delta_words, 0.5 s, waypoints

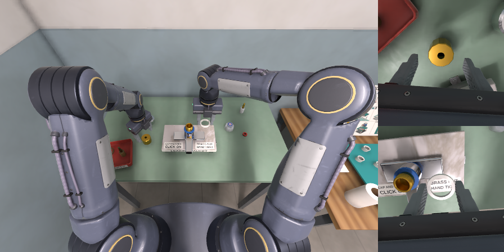R 71 524 431, 0 100 0, 100 0 -2, 45. L -218 628 438, 0 100 0, 52 0 86, 72. Base. Head 0 52. Camera 693, 0 79 61, 100 0 0

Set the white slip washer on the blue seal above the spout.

R left 71 down 10 away 2 tipaway 0 close 5 L left 2 down 3 tipaway 0 E500500
